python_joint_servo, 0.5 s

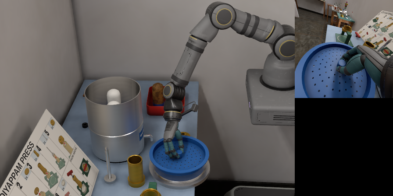R joints -6 57 17 96 65 32 -92, 426 284 809, -37 24 -90, 53 84 0, 18, tips 13 24 104, 18 54 105, 3 55 105. Torso joints 582. Base. Camera 348 1476 1780, 13 -84 -53, -99 -12 -5
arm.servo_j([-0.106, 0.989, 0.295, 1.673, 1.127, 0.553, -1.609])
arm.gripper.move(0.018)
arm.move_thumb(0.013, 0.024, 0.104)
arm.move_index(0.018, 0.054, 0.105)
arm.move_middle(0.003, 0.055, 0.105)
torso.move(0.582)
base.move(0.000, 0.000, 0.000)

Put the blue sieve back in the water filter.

arm.servo_j([-0.140, 0.827, 0.252, 1.745, 1.122, 0.604, -1.505])
arm.gripper.move(0.003)
arm.move_thumb(0.014, 0.037, 0.100)
arm.move_index(0.017, 0.045, 0.103)
arm.move_middle(0.003, 0.049, 0.103)
